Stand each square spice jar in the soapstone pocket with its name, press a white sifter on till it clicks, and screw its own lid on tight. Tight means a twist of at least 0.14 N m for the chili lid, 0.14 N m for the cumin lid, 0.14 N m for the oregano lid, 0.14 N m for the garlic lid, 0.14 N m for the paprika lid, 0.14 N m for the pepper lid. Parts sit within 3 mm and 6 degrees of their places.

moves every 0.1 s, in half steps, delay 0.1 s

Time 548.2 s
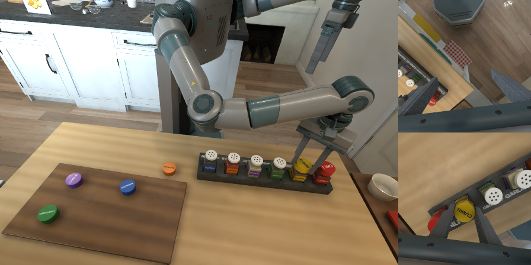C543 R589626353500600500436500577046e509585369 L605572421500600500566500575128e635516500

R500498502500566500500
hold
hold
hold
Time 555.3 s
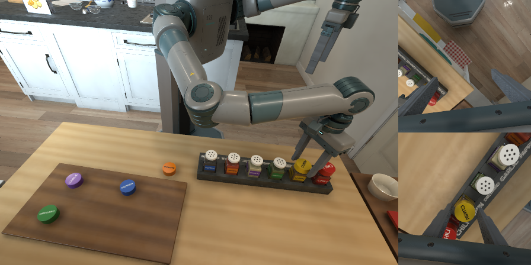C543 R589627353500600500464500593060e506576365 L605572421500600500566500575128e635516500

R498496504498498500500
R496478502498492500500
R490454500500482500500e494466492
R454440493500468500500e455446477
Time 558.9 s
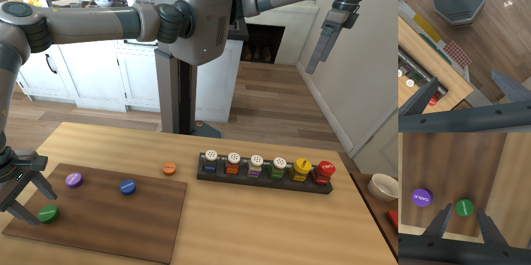C543 R400637319500600501490501401060e387545400 L605572421500600500566500575128e635516500

hold
hold
R500516502
R500536502
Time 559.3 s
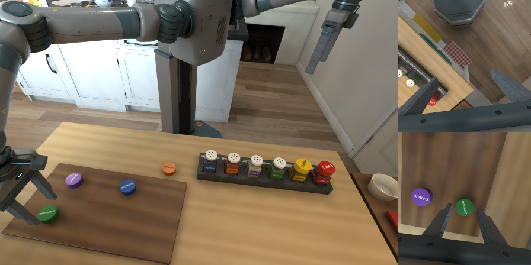C543 R400637319500600500490500401060e387545400 L605572421500600500566500575128e635516500

R500544502
R500540502
R500524502
R500512504
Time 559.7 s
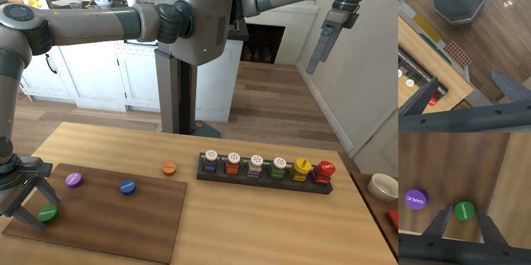C543 R400644319500600500489500401060e388546399 L605572421500600500566500575128e635516500

hold
hold
hold
R500498502500500500460
R500496502500500500460
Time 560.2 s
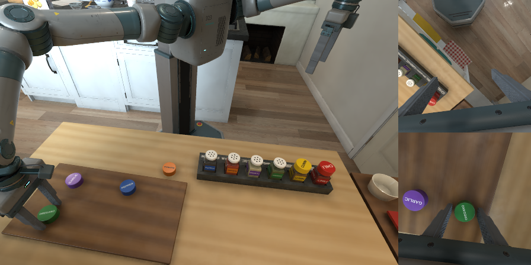C543 R400645319500600500489500401060e388546398 L605572421500600500566500575128e635516500

R500496502500500500460
R500496502500500500490
R502494502500500500490
R510474504500498500490
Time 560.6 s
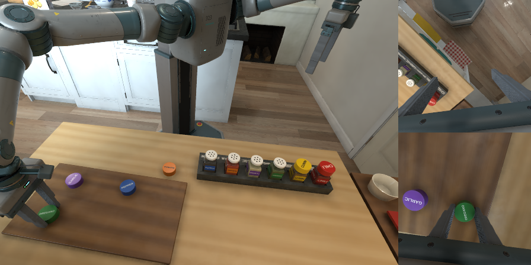C543 R400645319500600500489500401046e388546398 L605572421500600500566500575128e635516500

R524452507500494500500
R563436516500478500500
R605434525500458500500e498496502
R645442532500438500500e506502492
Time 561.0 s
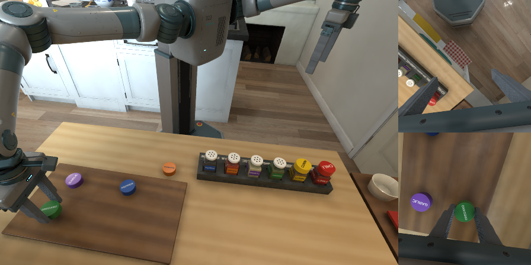C543 R405638320500600500496500400046e387545400 L605572421500600500566500575128e635516500

R665452535500426500500e515514478
R675464537500418500500
R679472537502414500500
R681474539502412498500
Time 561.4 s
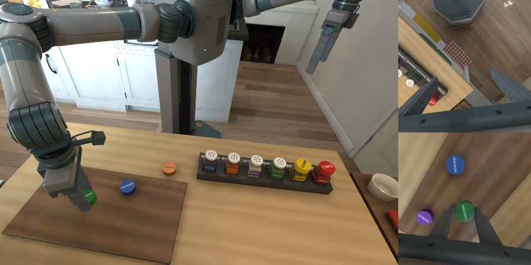C543 R432631325499600500536500407046e388545398 L605572421500600500566500575128e635516500

R683476539502412498500
R681476539500414498500
R681478539500414498500
R681478539500414498500
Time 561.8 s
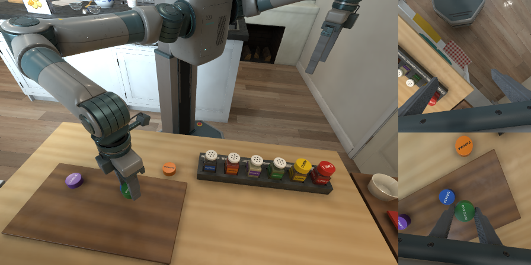C543 R461628331500600500575500434046e396550389 L605572421500600500566500575128e635516500

R683478539500412500500
R683476539500412500500
R681476539500412500500
R681476539500414500500e644542424
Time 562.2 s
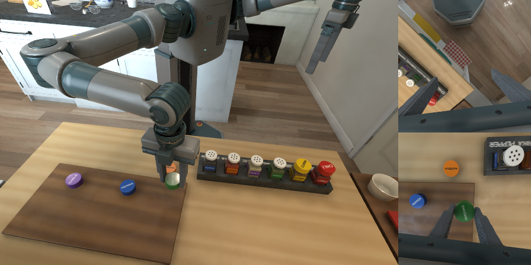C543 R490625336500600500597500477046e412557376 L605572421500600500566500575128e635516500

R681476541500414498500e650534431
R683476539500414498500e658530439
R683476539500412498500e668522447
R683478539498412500500
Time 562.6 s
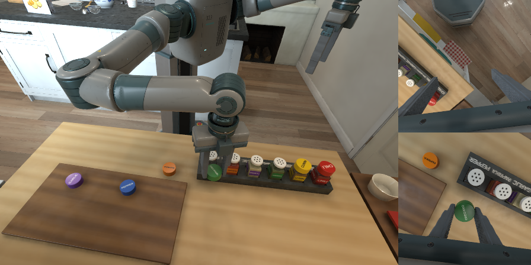C543 R519621342500600501597500525046e434563364 L605572421500600500566500575128e635516500

R681478539498412500500
R681476541498414498500
R679476539498414498500
R673478537498414498500
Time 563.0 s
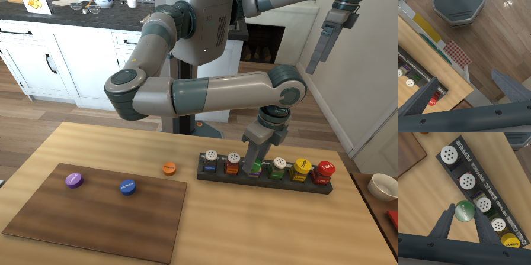C543 R548618347500600501574500568046e462566358 L605572421500600500566500575128e635516500

R659480535500418498500e656478509
R627484530500430498500e626468512
R593486521498448498500e594472513
R554490514498468498500e554480508
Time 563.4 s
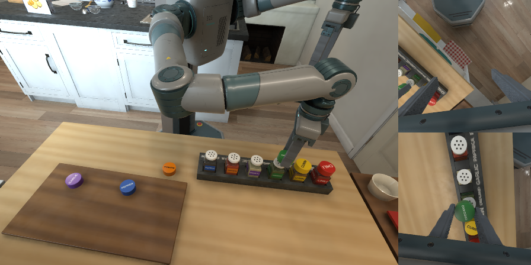C543 R573616352499600501538499592046e488563359 L606572421500600500566500575128e635516500

R526494507e530490505
Re516500504
hold
hold
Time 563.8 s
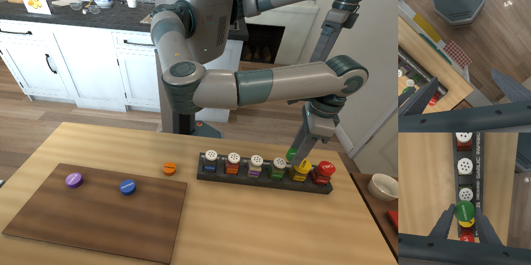C543 R578615353500600500529500596046e494561360 L605572421500600500566500575128e635516500

hold
hold
R488500506500496500500
R478502509500492500500
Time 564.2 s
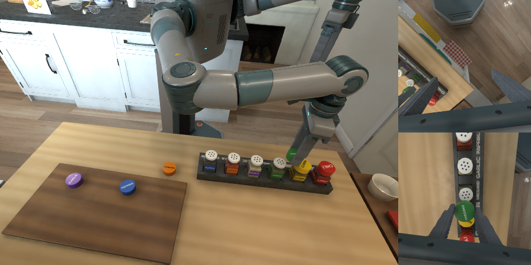C543 R578615353500600500529500596046e494561360 L605572421500600500566500575128e636515500

R466508511500488500500
R462514513500486500500
R466520513500488500500
R476522511
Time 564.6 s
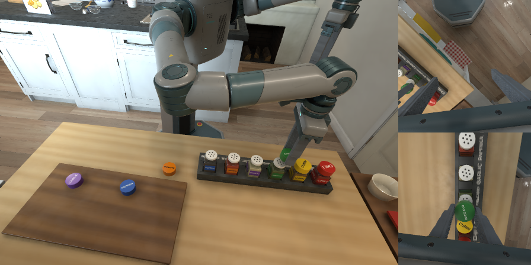C543 R573617354500600500522500597046e489562359 L605572421500600500566500575128e636515500

R486522506
R494520504500498500500
R498518502
R498516502
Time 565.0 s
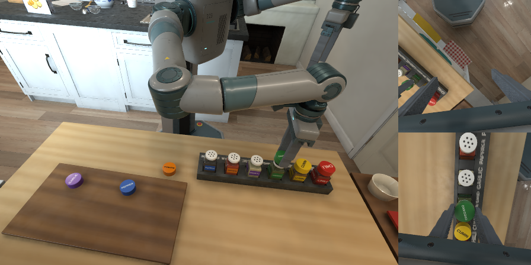C543 R571621355500600500520500598046e486564359 L605572421500600500566500575128e636515500

R500516502
R500516502
R500518504
R500518504
